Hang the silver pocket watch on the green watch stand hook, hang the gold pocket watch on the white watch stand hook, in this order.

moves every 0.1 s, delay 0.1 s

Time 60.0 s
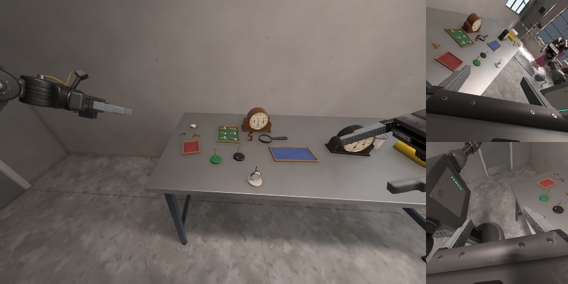C536 R567544298415552508510501599110e654550250 L427549363591536519534459415110e353551291

hold
R500499500 L500499500
R500495500e500495500 L500495500e500495500
R500490500e500490500 L500490500e500490500
R500484500e500484499 L500484499e500484500
R500479499e500480500 L500479499e500480500
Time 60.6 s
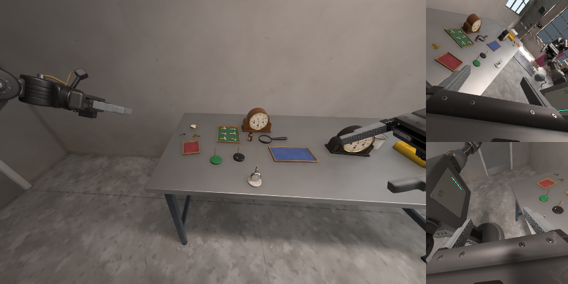C536 R567543298415552508510501599110e654549250 L427548363591536519534459415110e353550291

R500474499e499477502 L500474500e501476501
R500475499e499478503 L500475500e501478502
R500476500e499478502 L500476500e500478502
R500477501e500477500 L500477500e500477500
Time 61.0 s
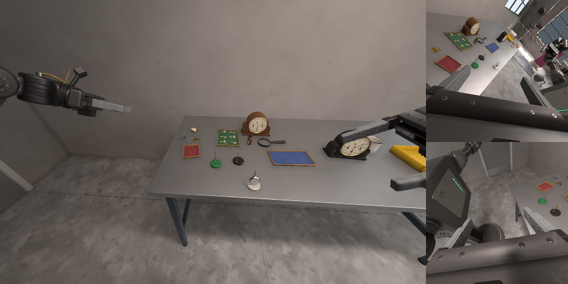C536 R567542298415552508510501599110e654549251 L427547363591536519534459415110e354550292

R500477500e500477500 L500477500e500477500
R500479500e500479500 L500479499e500479500
R500477499e500478500 L500477500e500477500
R500477500e500476500 L500477500e500476500
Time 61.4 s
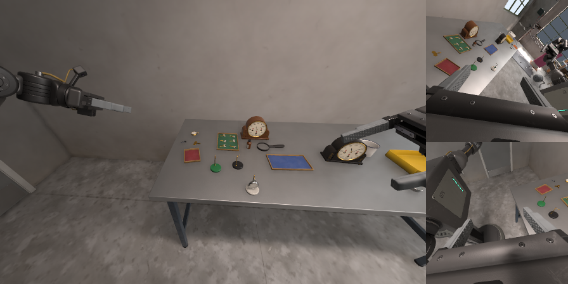C536 R567542298415552508510501599110e654549251 L427547363591536519534459415110e354549292

R500475500e500475499 L500475500e500475500
R500477500e500477500 L500477500e500477500
R500478500e500478500 L500477500e500478500
R500480500e500480499 L500480500e499479500
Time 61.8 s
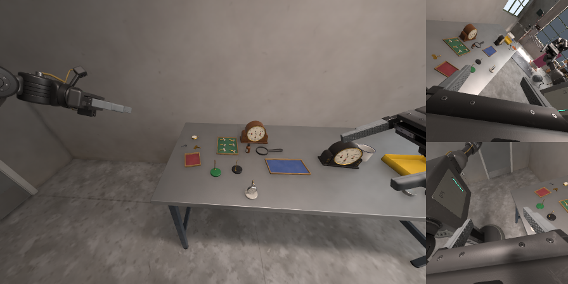C536 R567542298415552508510501599110e654549251 L427547363591536519534459415110e354550292

R500478500e500479500 L500479500e500479500
R500480500e500480500 L500480500e500480500
R500480499e500480500 L500479500e500480500
R500481500e500480499 L500480500e500480500
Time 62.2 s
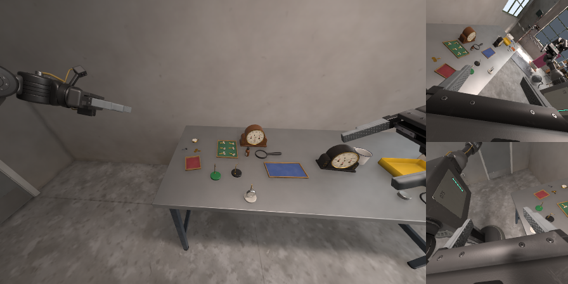C536 R567541298415552508510501599110e654549251 L427547363591536519534459415110e354550292

R500480500e500480500 L500480500e500481500
R500482500e500482500 L500483499e500483500
R500479500e500480500 L500480500e499479500
R500479500e500479500 L500479500e500478500
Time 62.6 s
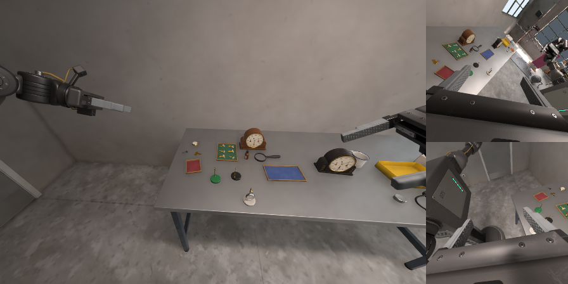C536 R567541298415552508510501599110e654549251 L427547363591536519534459415110e354550292

R500478500e501478500 L500477500e499477500
R500478499e500478500 L500477499e500478500
R500477500e501477500 L500477500e499477500
R500478500e500477499 L500478500e499477500
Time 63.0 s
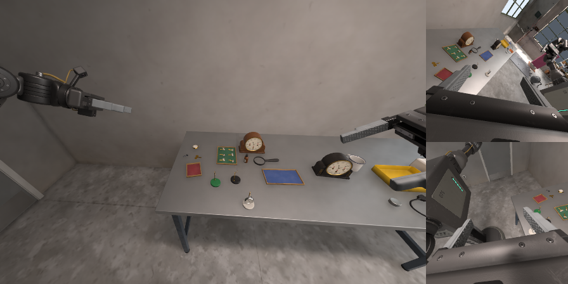C536 R567542298415552508510501599110e654549251 L427547363591536519534459415110e354549292

R500481500e501478497 L500481500e499478498
R500486499e501483496 L500486500e499483498
R500492499e501490498 L500492499e499490498
hold
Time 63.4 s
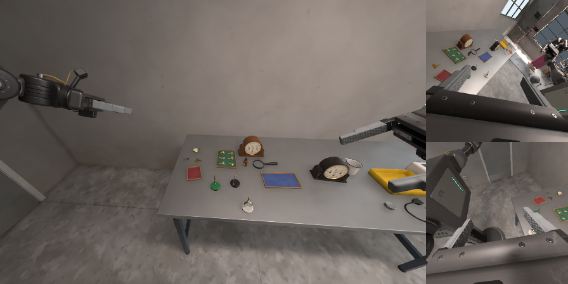C536 R567543298415552508510501599110e654550250 L427548363591536519534459415110e353550291

hold
hold
hold
L500499500
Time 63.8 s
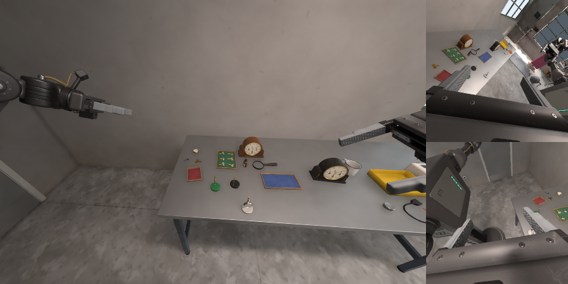C536 R567544298415552508510501599110e654551250 L427549362591536519534459415110e353551291

hold
B500500491
B500500475
R502500500 L502500500 B500500456
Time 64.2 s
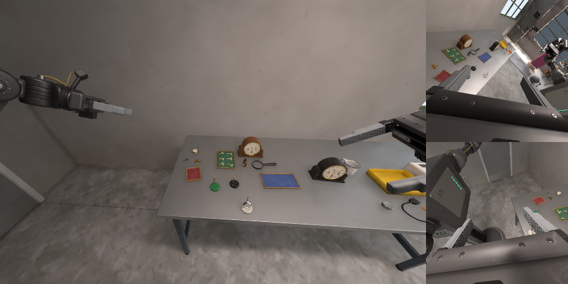C536 R567544298415552508510501599110e655551252 L427549363591536519534459415110e353551290

B500500447
R504500499 L505499500 B500500448
B500500462
L498499500 B500500481
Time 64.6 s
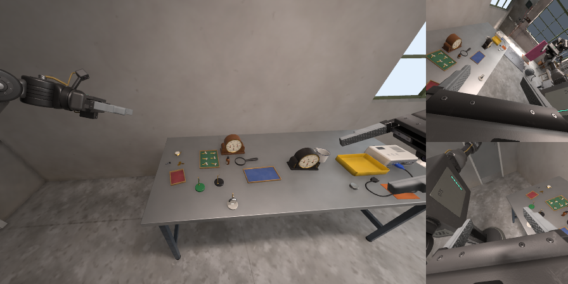C536 R567544298415551508510501599110e653551250 L428549363591537519534459415110e352551291

L494500499
R494499501 L493501499
hold
hold
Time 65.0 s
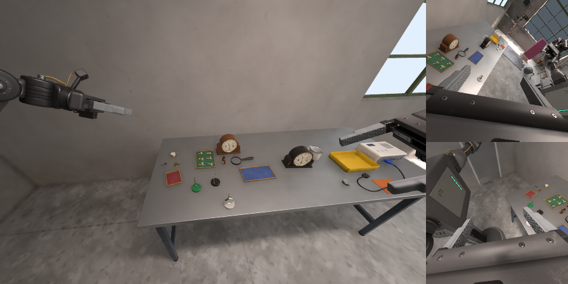C536 R567544298415552508510501599110e655551250 L427549363591536519534459415110e354551291

hold
hold
hold
L498500500
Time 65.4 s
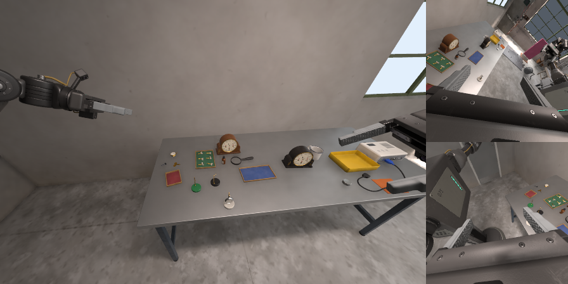C536 R567544298415551508510501599110e654551250 L427549362591536519534459415110e353551291

hold
hold
L510511499500497502460
L521524499499494504460
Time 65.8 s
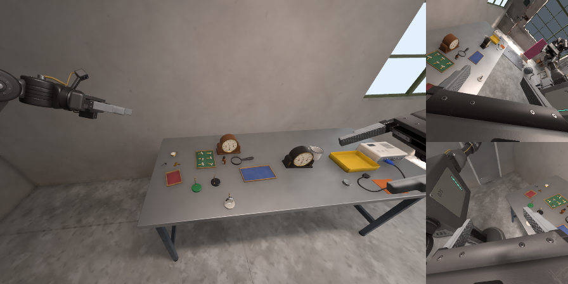C536 R567544298415552508510501599110e655551250 L428550363591537520535459416104e353551291

L531539498498490505463
L537548498498488506500
L541554497499487507500
L543555497499486508500
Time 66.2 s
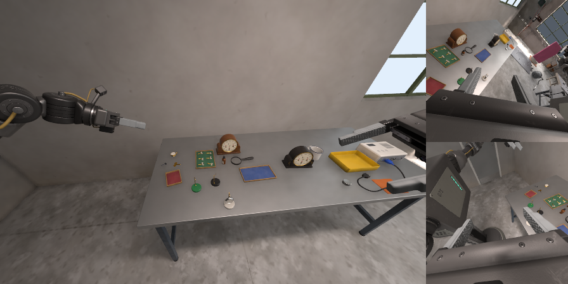C536 R567544298415552508510501599110e655551250 L439565362585544530548461422067e352557289

L544556497498486508500
L543556497498486508500
L543557497498486508500
L542556497498486508500
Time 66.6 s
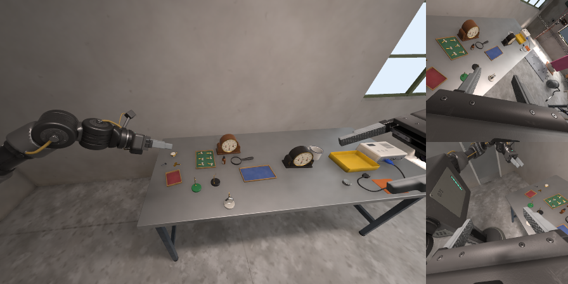C536 R567544298415552508510501599110e654551250 L458589361571554545567466435067e358566297

L542555496498486508500e537523538
L542555496498486508500
L542555496499486508500
L543555496499486508500
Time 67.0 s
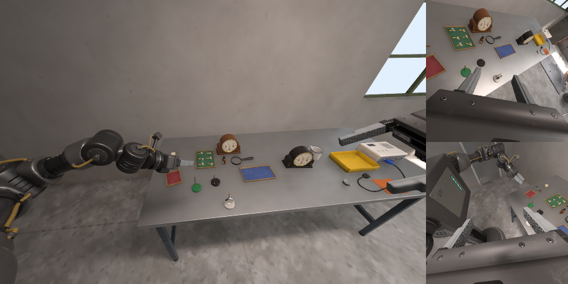C536 R567544298415552508510501599110e655551250 L474610359556562555581472449067e374576312

L542555496498486509500
L541554496498486509500
L541555496498486509500
L542556495498486508500e584516523
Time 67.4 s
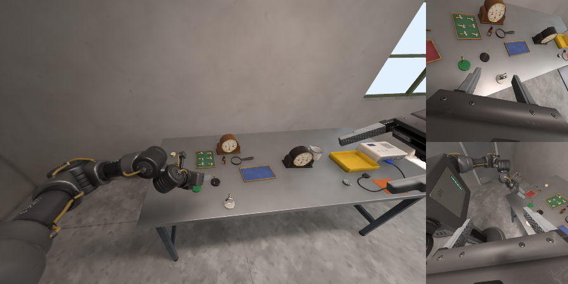C536 R567544298415552508510501599110e654551250 L490631357538569562592480466067e401587324

L542555495498485508500e590501523
L541555495498485509500e596490519
L541555496498485509500e600492508
L540554496498485509500e594508492
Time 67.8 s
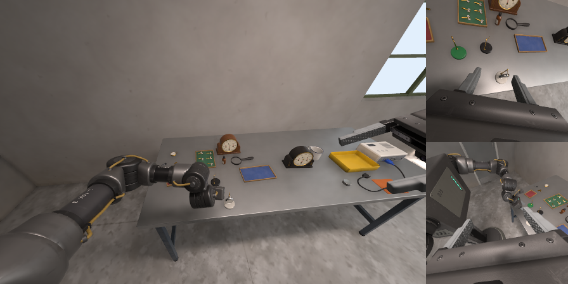C536 R567544298415552508510501599110e654551250 L505650356521573565598488482067e427588330

L537549496499486509500
L532544495498488507500
L524534496498492505500
L514522497499495503500e525514485
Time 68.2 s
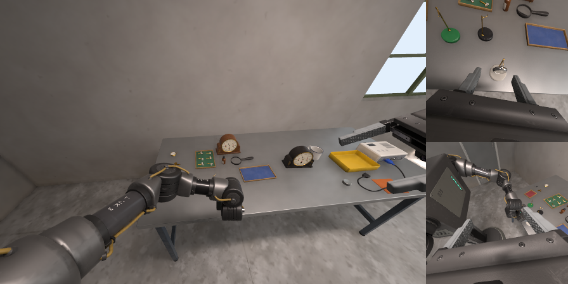C536 R567544298415552508510501599110e654551250 L518669354502575566600498499067e458593325

L506510499e510508492
hold
hold
L499501500
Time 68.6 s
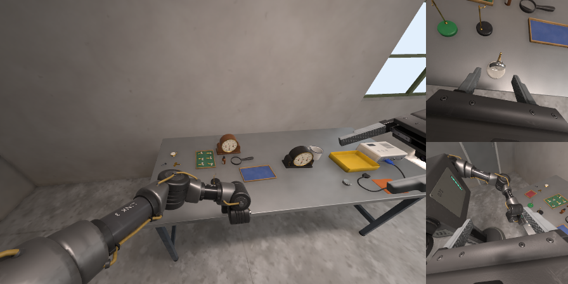C536 R567544298415552508510501599110e654551250 L522672354499575566600500502067e465596321

hold
hold
L501506505500497500500
L502512510500494500500
L502519516500492500500
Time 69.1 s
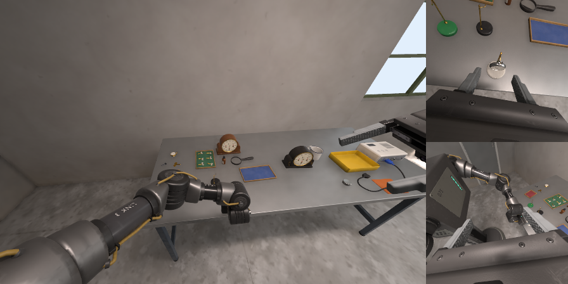C536 R567544298415552508510501599110e654551250 L522674355497575566600500504067e467597320

L502522519500493500500
L500523520500495500500
L499521518
L497516514
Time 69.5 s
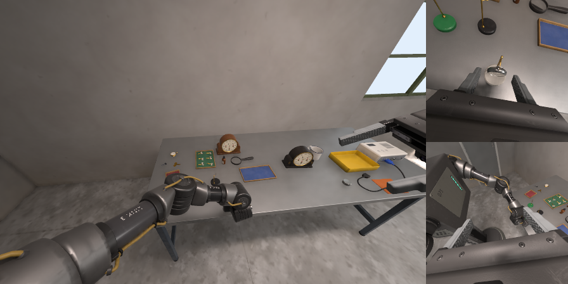C536 R567544298415552508510501599110e654551250 L522682362491575565599501513067e471598316

L498511510
L499506505
hold
hold
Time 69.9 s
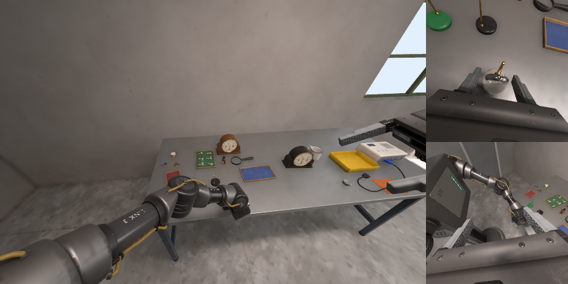C536 R567544298415552508510501599110e654551250 L522686366491575565599500513067e472599316

hold
hold
L500500500500500500473
hold
hold
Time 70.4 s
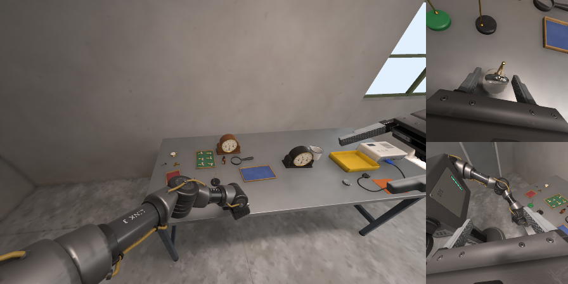C536 R567544298415552508510501599110e654551250 L522687366492575565599500512058e472599316

hold
hold
hold
L500499499498500500493
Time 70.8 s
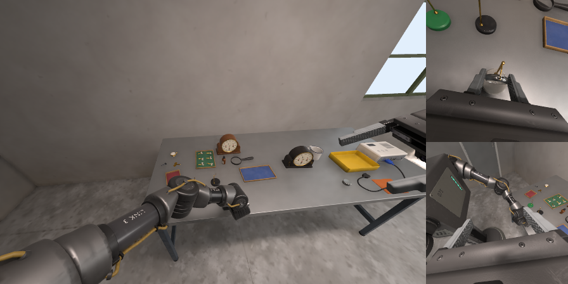C536 R567544298415552508510501599110e654551250 L522687365492575565599500512047e472599316

L500499498495500499500
L500499496490500499500
L500499494485500498500
L501499492482500498500
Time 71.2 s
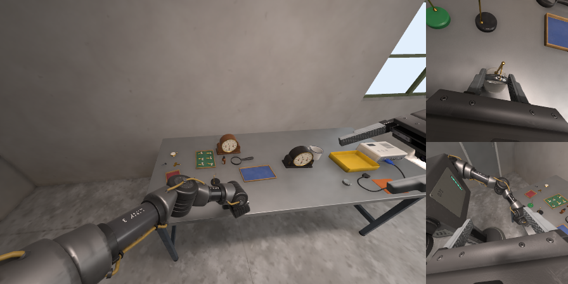C536 R567544298415552508510501599110e654551250 L522686365492579560599500512047e472598317

L501499491480500497500
L501498491480500497500
L501497491480500498500
L501497491483500498500
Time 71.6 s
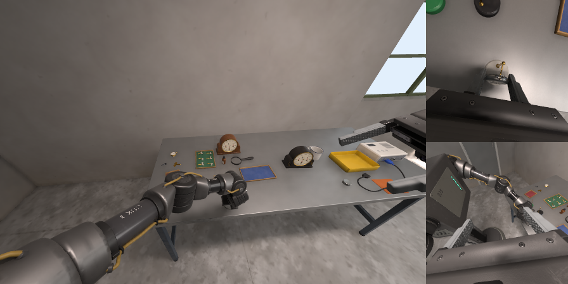C536 R567544298415552508510501599110e654551250 L522686361495593535599500512047e473595318

L502496491486500498500
L500495493490499498500
L501494493492500499500
L501495492495500500500
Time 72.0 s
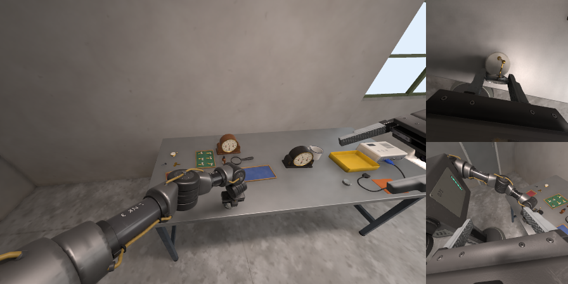C536 R567544298415552508510501599110e654551250 L523685358497598520599500512047e475593318

L502493489
L501492486
L501491485
L501493487
